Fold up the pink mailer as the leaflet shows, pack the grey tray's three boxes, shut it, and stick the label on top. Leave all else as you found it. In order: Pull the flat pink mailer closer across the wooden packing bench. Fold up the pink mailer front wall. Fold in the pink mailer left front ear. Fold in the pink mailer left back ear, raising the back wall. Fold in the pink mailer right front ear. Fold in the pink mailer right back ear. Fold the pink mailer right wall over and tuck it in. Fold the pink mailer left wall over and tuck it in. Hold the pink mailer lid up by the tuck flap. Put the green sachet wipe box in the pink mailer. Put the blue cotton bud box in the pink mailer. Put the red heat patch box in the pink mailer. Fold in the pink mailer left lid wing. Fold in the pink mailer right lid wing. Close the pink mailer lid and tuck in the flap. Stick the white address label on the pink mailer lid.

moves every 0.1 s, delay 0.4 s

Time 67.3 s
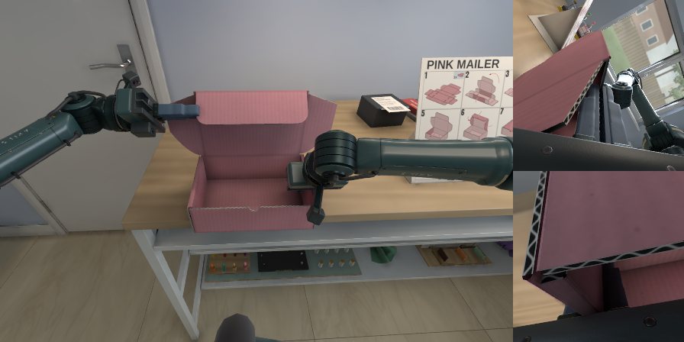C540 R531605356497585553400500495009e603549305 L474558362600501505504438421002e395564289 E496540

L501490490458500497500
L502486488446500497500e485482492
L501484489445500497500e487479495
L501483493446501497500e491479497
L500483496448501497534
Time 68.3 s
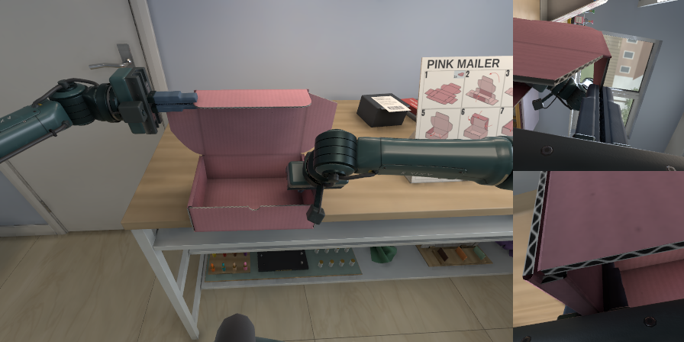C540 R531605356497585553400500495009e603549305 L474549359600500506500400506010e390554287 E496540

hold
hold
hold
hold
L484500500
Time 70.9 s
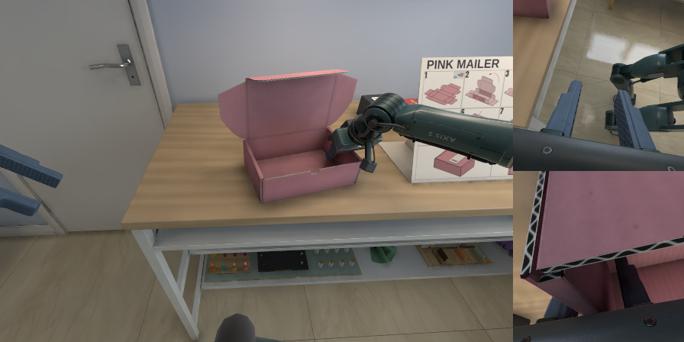C540 R558605390486585551403500474034e608549301 L439556304574567505507500400036e367543237 E496540

R502485491
R505468482e516484488
R508457474497502501500e518480483
R509455468494505501500e517480482
R507458458493505500500e518481479
R503463447494504499500
R498468442494504499500
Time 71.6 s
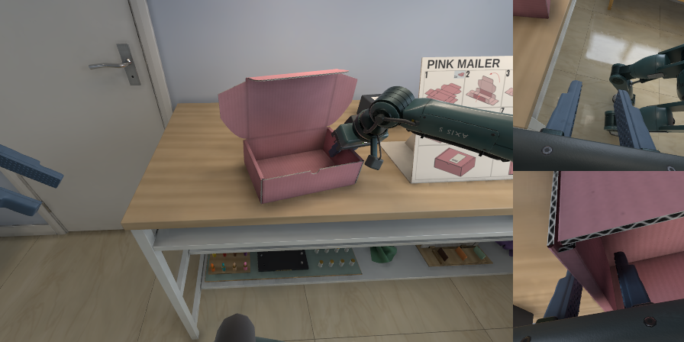C540 R560596384486585551403500474034e614543296 L439556304574567505507500400036e367543237 E496540

R494471440494504499500
R491473439494504499500
R490474438494503498500
R489475438493503498500
R489475438493504499500e502485492
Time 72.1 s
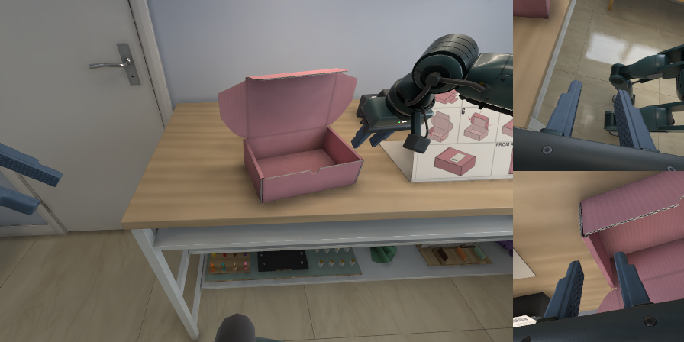C540 R561576358491590542401498483034e623535285 L439556304574567505507500400036e367543237 E496540

R490475438494504499500e501482492
R492476442494503498500
R495485464
R498495487498501500500
hold
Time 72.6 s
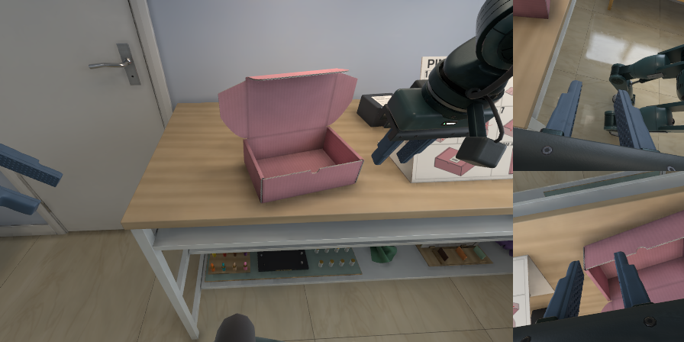C540 R556562325496594533400499490034e625529278 L439556304574567505507500400036e367543237 E496540

hold
hold
hold
R499499500
hold
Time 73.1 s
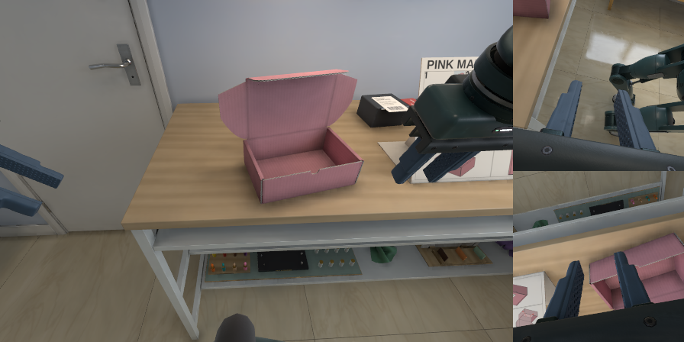C540 R554557312498596529400500493034e625527278 L439557304574567505507500400036e367543237 E496540

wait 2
R500498500 L500498500
R500494500e500493500 L500494500e500493499
R500488500e500487500 L500488500e500486499
R500482499e500481499 L500482500e500480499
R500477499e499478500 L500477500e500479500
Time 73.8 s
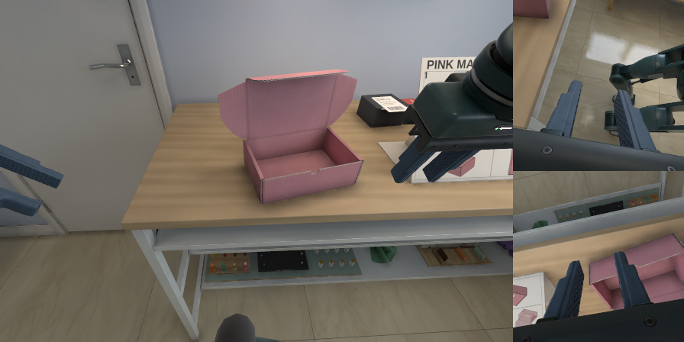C540 R554556312498596529400500493034e625526278 L439556304574567505507500400036e367543237 E496540

R500472500e499476501 L500472500e500478502
R500474500e499476501 L500474500e500478501
R500476500e499477500 L500476500e500477500
R500480500e500479500 L500480500e500479499
R500481500e500480500 L500481500e500480499
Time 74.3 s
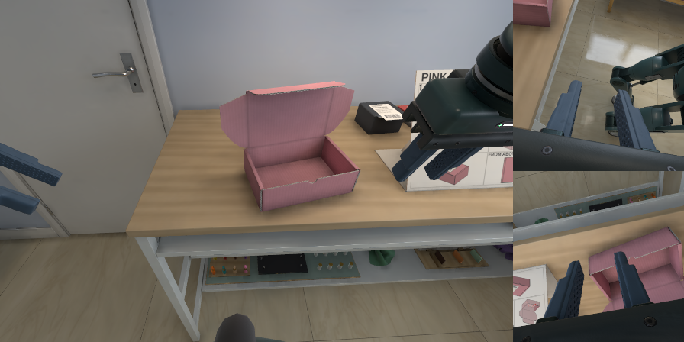C540 R554555312498596529400500493034e624526278 L439555304574567505507500400036e367543237 E496540

R500481500e500479500 L500481500e500479499
R500479500e500478500 L500478500e500478500
R500478500e500478500 L500477500e500478500
R500478500e500478500 L500478500e500478500
R500479500e500478500 L500479500e500478499
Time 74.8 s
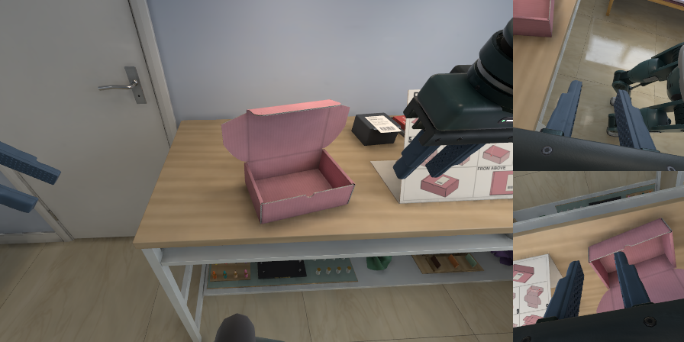C540 R554555312498596529400500493034e624526278 L439555304574567505507500400036e367543237 E496540

R500478500e500478500 L500479500e500478499
R500480500e500479500 L500480500e500478499
R500485500e501481499 L500485500e500480498
R500492500e501489499 L500492500e500487498
hold
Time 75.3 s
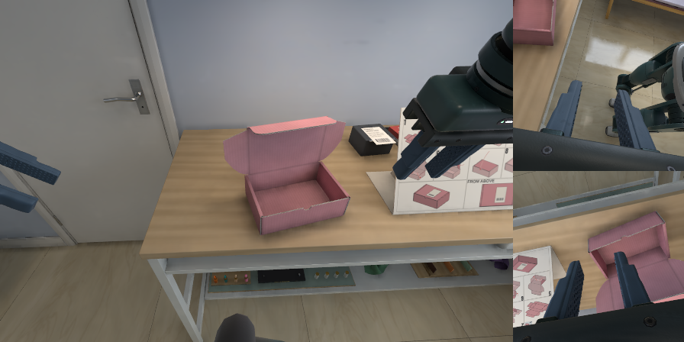C540 R554555312498596529400500493034e624526278 L439555304574567505507500400036e367543237 E496540

hold
hold
hold
R500500500
hold
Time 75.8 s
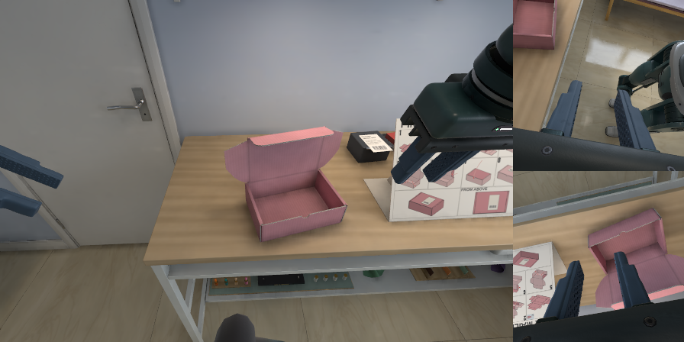C540 R554557312498596529400500493034e625526278 L439556304574567505507500400036e367543236 E496540

B500498501
B500496503
B500493504
B499491505
B499489506
B499488508
B499485509
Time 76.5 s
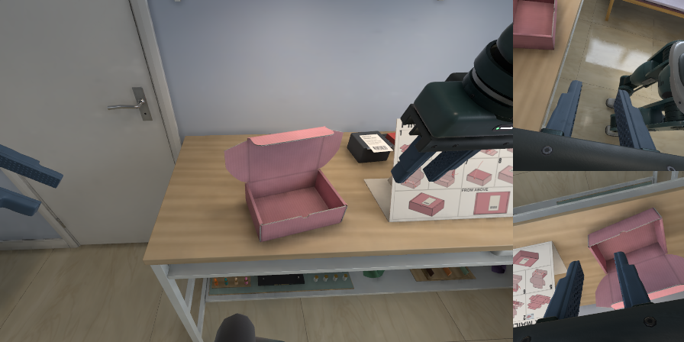C540 R554557312498596529400500493034e625526278 L439556304574567505507500400036e367543237 E496540

L500500501 B499483511
B499481512
B499479513
B499477514
B499476515
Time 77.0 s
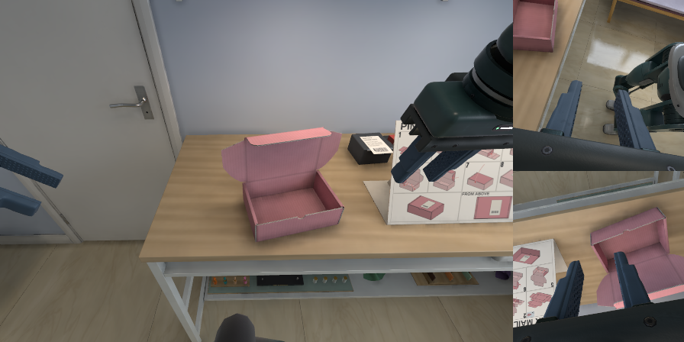C540 R554557312498596529400500493034e625526278 L439556304574567505507500400036e368543237 E496540

B499474516
B499472517
B498470518
B498469519
B499468520
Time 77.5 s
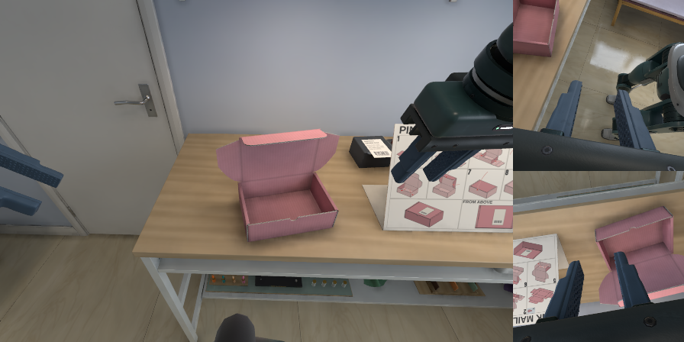C540 R554557312498596529400500493034e625526278 L439556304574567505507500400036e367543237 E496540

B499467521
B498465521
B498464522
B498463523
B499462523
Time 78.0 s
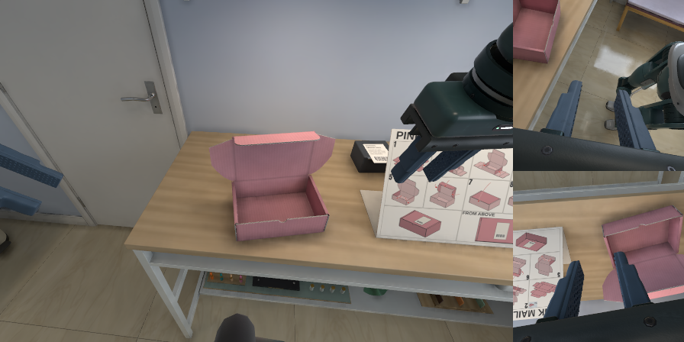C540 R554557312498596529400500493034e625526278 L439556304574567505507500400036e367543237 E496540

B499461524
B498461524
B498460524
B498460525
B499460525
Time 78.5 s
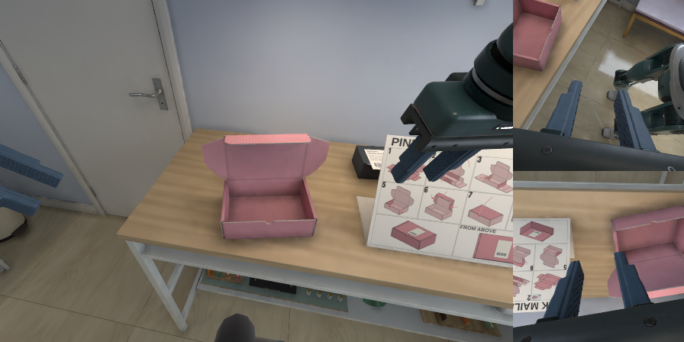C540 R554557312498596529400500493034e625526278 L439556304574567505507500400036e367543237 E496540

B499460525
B498459525
B498459525
B498460524
B498460524
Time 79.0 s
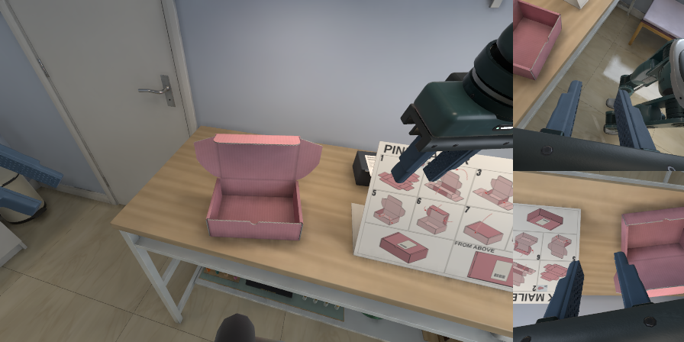C540 R554557312498596529400500493034e625526278 L439556304574567505507500400036e367543237 E496540

B498461525
B499461524
B499462523
B499463523
B498464523
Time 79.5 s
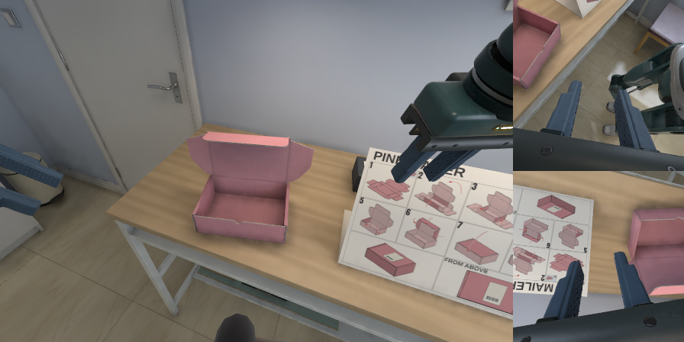C540 R554557312498596529400500493034e625526278 L439556304574567505507500400036e367543237 E496540

B498464522
B498465521
B499467520
B499469519
B499470519
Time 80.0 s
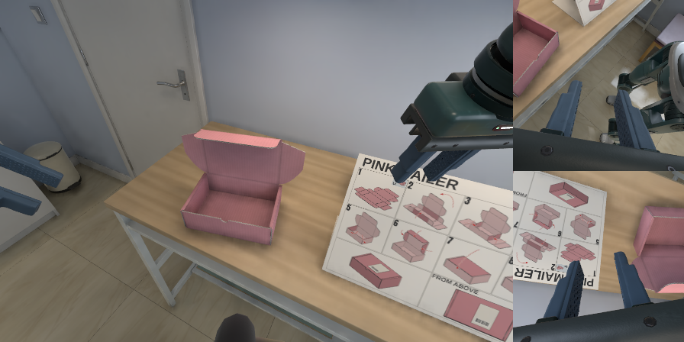C540 R554556312498596529400500493034e625526278 L439556304574567505507500400036e367543237 E496540

B498472518
B498473516
B499475515
B499477514
B499478514
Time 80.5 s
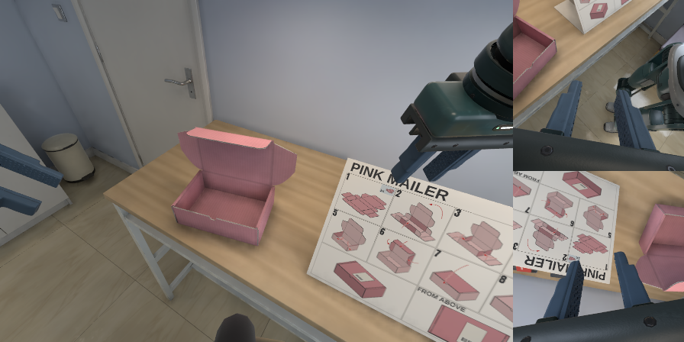C540 R554557312498596529400500493034e625526278 L439556304574567505507500400036e367543237 E496540

B499480512
B499482511
B499485510
B499487509
B499489507
